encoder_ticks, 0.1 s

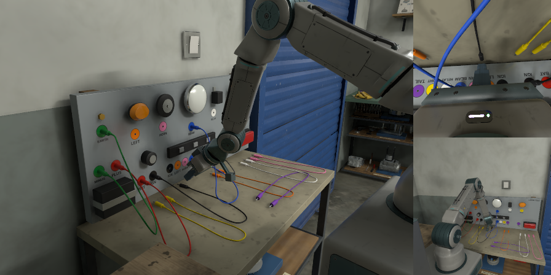R joints -6 55 -8 105 -25 -28 21, 704 31 49, 69 14 -71, -20 98 0, 0. Torso joints 565. Base. Camera 8 620 453, 69 -67 -29, -69 -72 0
1977,2678,1958,3241,1760,1734,2282,0,565,0,0,2048

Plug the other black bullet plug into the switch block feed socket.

1985,2709,1963,3214,1753,1727,2278,23,565,0,0,2048
